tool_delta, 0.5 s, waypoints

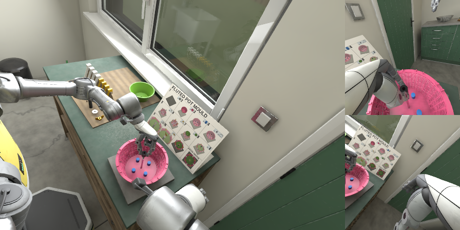R 136 534 171, 0 100 0, 79 0 62, 104, tips 9 -10 133, 25 112 135, 6 113 135, -11 113 131. L 28 707 447, -6 91 -41, -99 -1 11, 5, tips 16 -36 134, 17 -65 135, 7 -49 67, -11 -47 60. Base. Camera 867, 15 70 70, 98 -22 0

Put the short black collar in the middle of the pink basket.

R500500500500500500500t500500500m500500500 L477500552500500500495t505465484i507535482m500500500r500501500
